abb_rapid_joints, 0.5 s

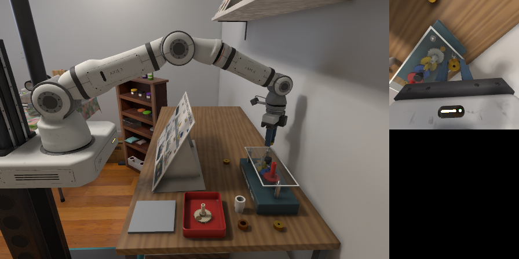R joints -6 64 51 0 66 -133, 781 79 937, -1 0 -100, 65 76 0, 26. Torso joints 568. Base. Camera 459 -706 1324, 4 92 -39, 100 -4 1
MoveAbsJ [-6.1,63.6,51.1,0.4,65.9,-133.2], vmax, fine, tool0;
g_MoveTo 26.2;
Set_torso [567.8];
Set_base [0.0,0.0,0.0];

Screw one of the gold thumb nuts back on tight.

MoveAbsJ [-6.2,63.4,51.9,0.1,64.9,-133.1], vmax, fine, tool0;
g_MoveTo 0.0;
